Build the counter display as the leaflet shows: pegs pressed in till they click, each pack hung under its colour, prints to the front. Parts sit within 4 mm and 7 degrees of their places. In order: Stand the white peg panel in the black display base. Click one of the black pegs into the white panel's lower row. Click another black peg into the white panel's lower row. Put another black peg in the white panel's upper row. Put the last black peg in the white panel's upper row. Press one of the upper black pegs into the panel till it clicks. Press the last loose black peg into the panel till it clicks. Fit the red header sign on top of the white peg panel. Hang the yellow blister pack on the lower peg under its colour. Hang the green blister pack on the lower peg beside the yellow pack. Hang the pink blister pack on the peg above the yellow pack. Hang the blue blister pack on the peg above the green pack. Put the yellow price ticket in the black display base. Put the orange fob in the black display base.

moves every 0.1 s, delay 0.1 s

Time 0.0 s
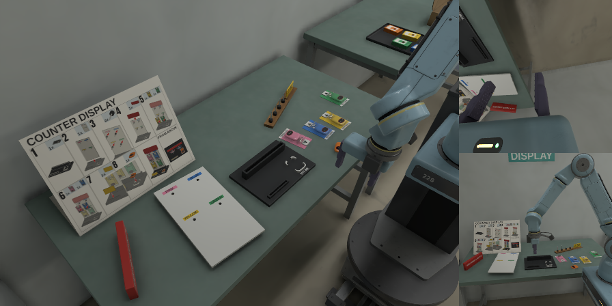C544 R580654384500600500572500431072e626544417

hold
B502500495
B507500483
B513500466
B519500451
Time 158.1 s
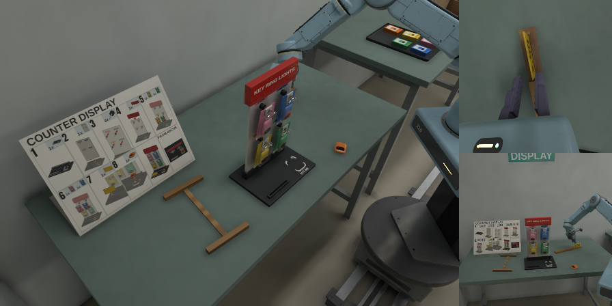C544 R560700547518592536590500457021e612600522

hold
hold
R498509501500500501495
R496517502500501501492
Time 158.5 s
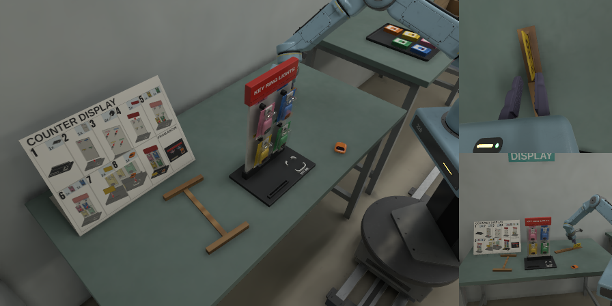C544 R559701548517592537590501457021e612601522

R497518502
R498513501
R498507501501500500500
R498503501501500500487
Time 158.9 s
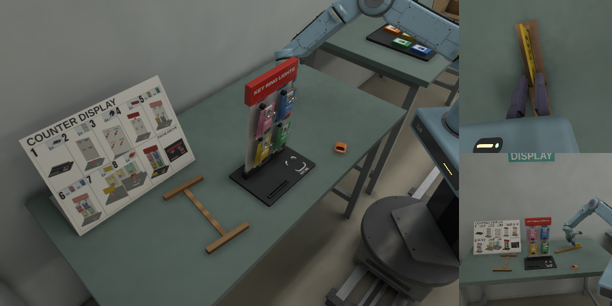C544 R558707548517591537590501457013e610606522

R499500501500500500500
hold
hold
R500500500
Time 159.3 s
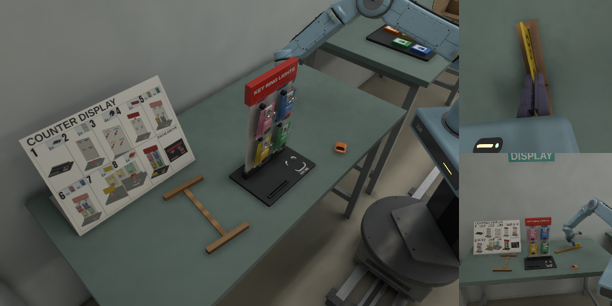C544 R558707548517591537590501457002e610606522

hold
hold
R500491500
R500483498
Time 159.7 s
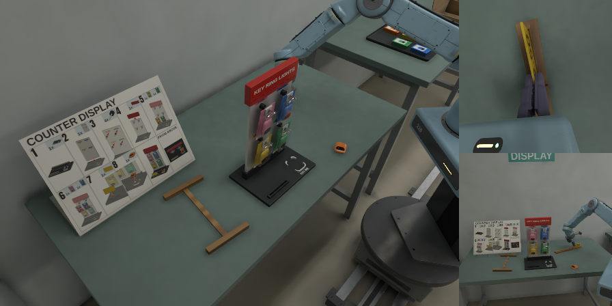C544 R558706548517591537590501457001e610605522

R504479489502501503500
R509481478504501506500
R514483465504501506500e507467487
R517486455503501505500e505469483
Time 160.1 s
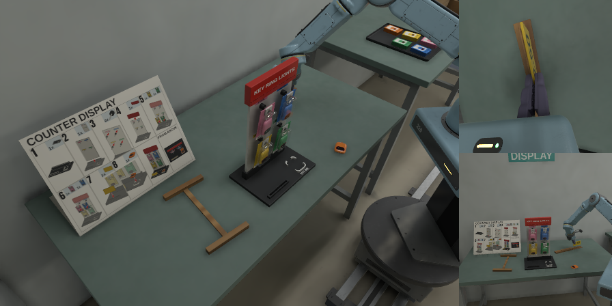C544 R562698539511591541589509456001e613593518

R517489450503500504500e501472478
R515490449502500503500
R514491448501500502500
R513491448501500502500
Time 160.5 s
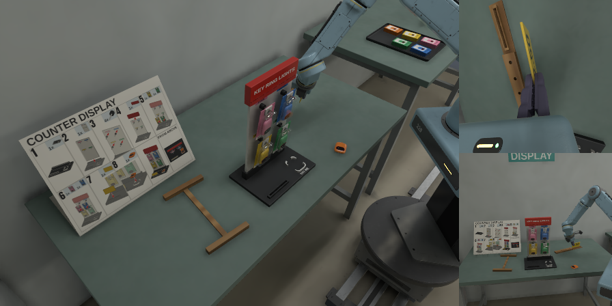C544 R569693518506590543589515456001e613581508

R512492447501501502500e495486474
R510493446501501502500e494490474
R507494447e492493473
R505495447501501501500e490496472
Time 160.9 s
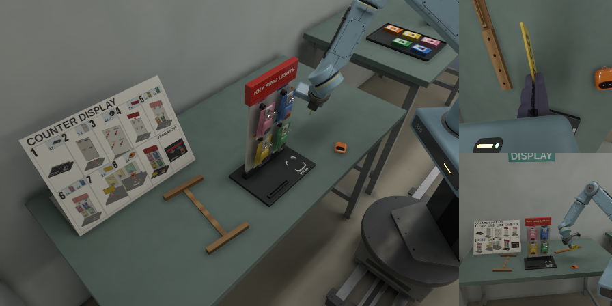C544 R574690494504589545588519456001e610576496

R502495445
R500496445
R497497446500501500500
R494498447499502500500e488507471
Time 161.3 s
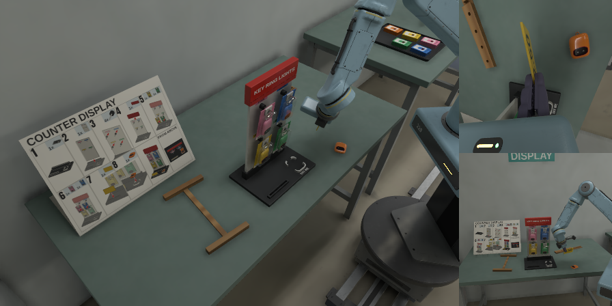C544 R575688470503589545587520455001e606576482

R489498447499502500500e487510472
R485498447499502500500e486513470
R481499447499502499500e486516468
R477500450499503499500e486519468
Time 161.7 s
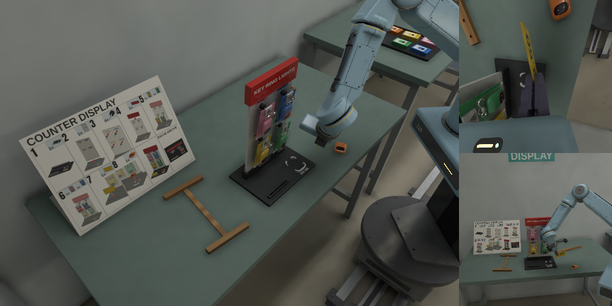C544 R569687447506590544586518452001e600581469

R472501454499504499500e486522470
R467502455498504498500
R463504460497505497500
R460506465497506497500
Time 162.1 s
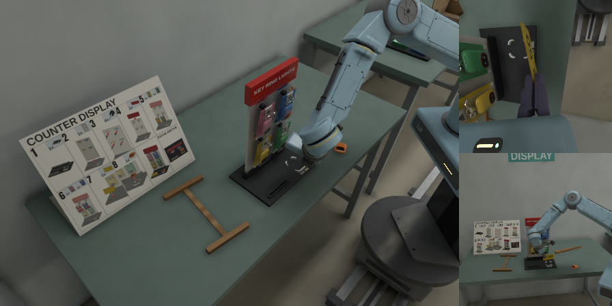C544 R556688428512590541583514445001e594593455

R461508474497506497500
R464509481497506497500
R468512489497507497500
R473515496497508496500
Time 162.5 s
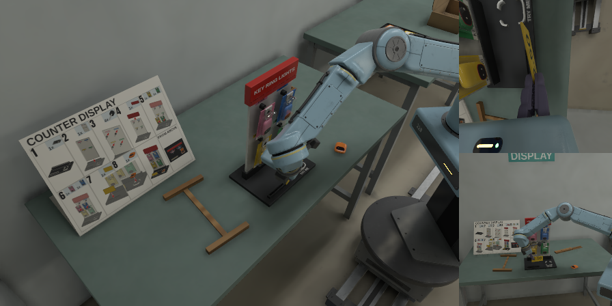C544 R541692418521591535577507437001e590610444

R476516501497507496500
R482517505497505497500
R488517507498503499500
R494510507
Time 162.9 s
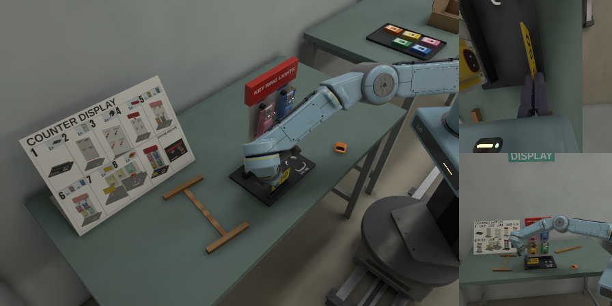C544 R533699420528591530572500431001e588627439

R498503503
hold
hold
hold
R501501500498501502500
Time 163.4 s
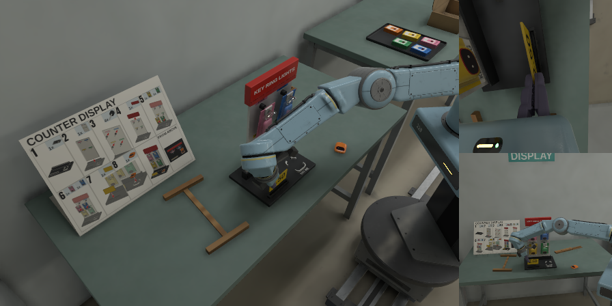C544 R532700420528591529572500431001e588628439

R503503499495502504500
R503503499495501504500
R501503499497500502500
R500504499
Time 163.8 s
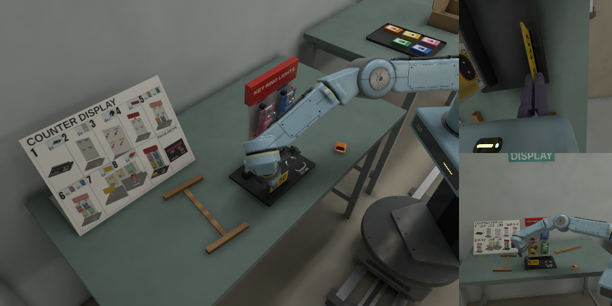C544 R533701420524594524571500430001e587623445

R500505500
R501504501
R502502502501500499500
R501502502502500498500
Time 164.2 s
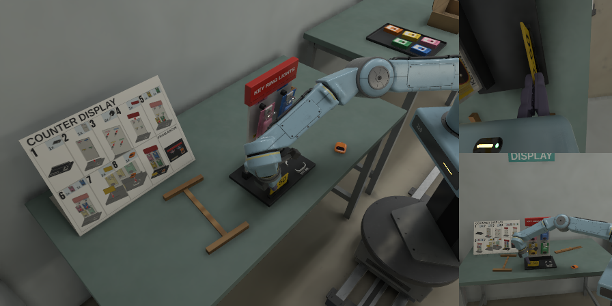C544 R534703420524594524571500430001e587624445

R500504500504500496500
R500506500504500496500
R499506500503500497500
R499505500
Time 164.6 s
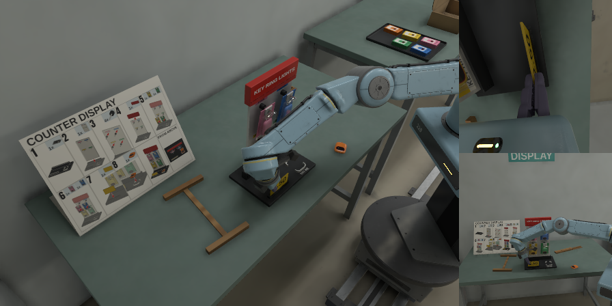C544 R533705420528592528571499430001e588630439

R500504500501500499500
R500501500501500500500
hold
hold
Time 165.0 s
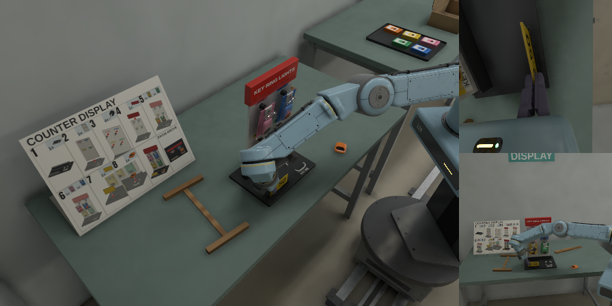C544 R533705420529591529571500430001e588632438

R500501499500500500510
R501500498
R501500498500500500505
hold
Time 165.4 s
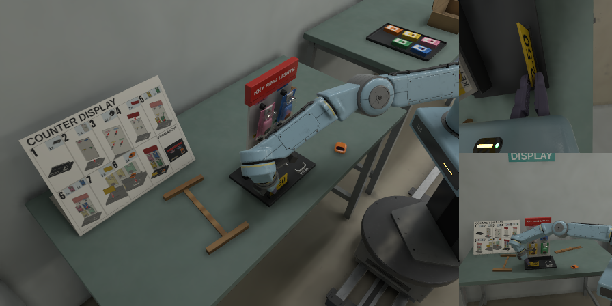C544 R534705420529591529571500430016e588632438

R500500500
hold
hold
hold
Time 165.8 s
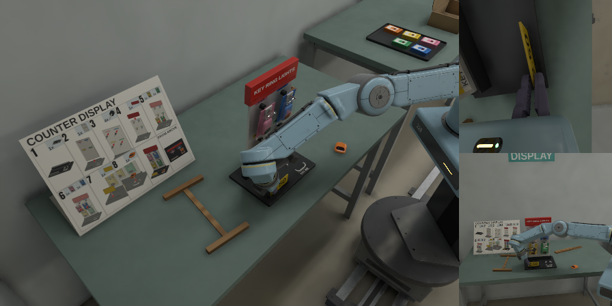C544 R534705420529591529571500430007e588632438

hold
hold
hold
hold
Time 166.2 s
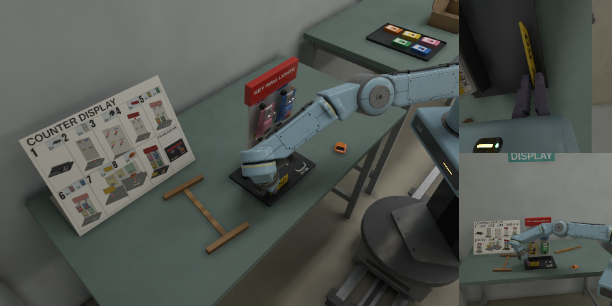C544 R534705419529591529571500430007e588632438

hold
hold
hold
hold
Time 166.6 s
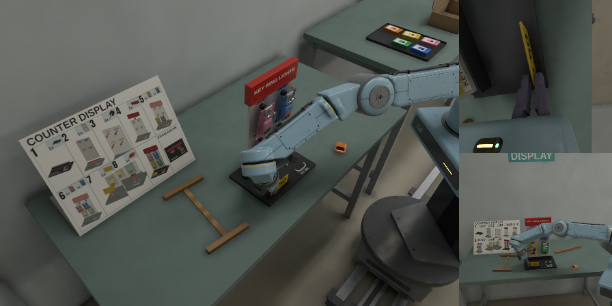C544 R534705419529591529571500430007e588632438

R500490500
R501481498500502500504
R501477491499508501500
R502479484498515502511
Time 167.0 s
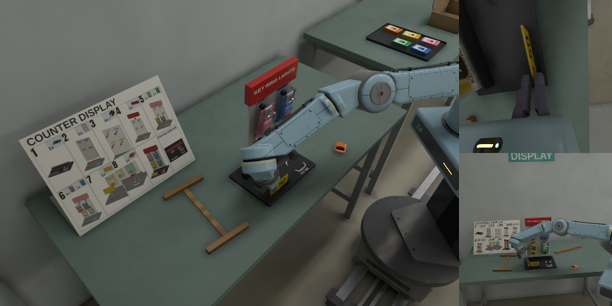C544 R534700419530591528569500428010e588627438

R504481480498519503500e500489502
R506483481499520504507e499486504
R510488486501519503500e501482508
R513491491502519503506
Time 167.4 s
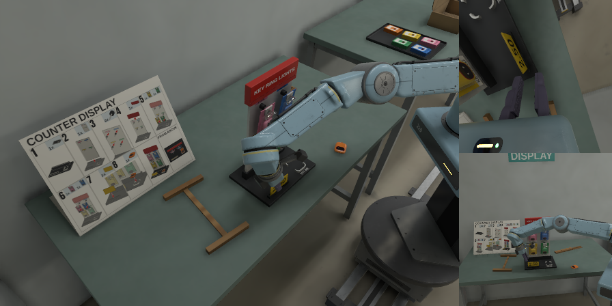C544 R536692411532593518547501412025e588621440

R515494497502519503500
R517496502503519503504
R518498508503518503500
R520500512503519503505
